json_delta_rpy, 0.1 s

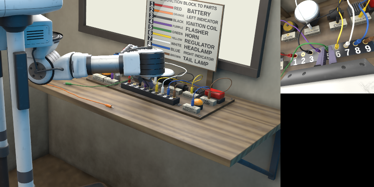R 786 181 63, 62 23 -75, 35 -94 0, 10. Base. Camera -218 -1372 727, 49 80 -36, 86 -51 5

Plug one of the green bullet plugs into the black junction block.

{"arm": {"position": {"x": 0.0, "y": 0.0, "z": -0.9}, "grip": 0.00}}
